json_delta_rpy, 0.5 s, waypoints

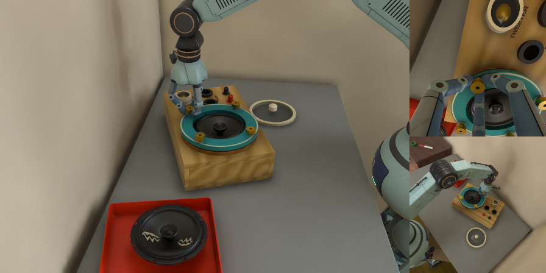R 618 43 131, 0 0 -100, -96 -29 0, 20, tips 0 -18 147, 15 8 146, -15 12 147. Base. Camera 318 918 688, 23 -78 -58, -96 -28 1

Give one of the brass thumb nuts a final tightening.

{"arm": {"position": {"x": -1.3, "y": 2.8, "z": 18.0}, "rotation": {"roll": -0.4, "pitch": -0.1, "yaw": 13.7}, "grip": 0.24, "thumb": {"thumb_x": 0.0, "thumb_y": -8.0, "thumb_z": 0.0}, "index": {"index_x": 6.6, "index_y": 4.0, "index_z": 0.5}, "middle": {"middle_x": -7.6, "middle_y": 0.9, "middle_z": -0.1}}, "base": {"forward": 0.0, "left": -0.1, "turn_left": 0.0}}
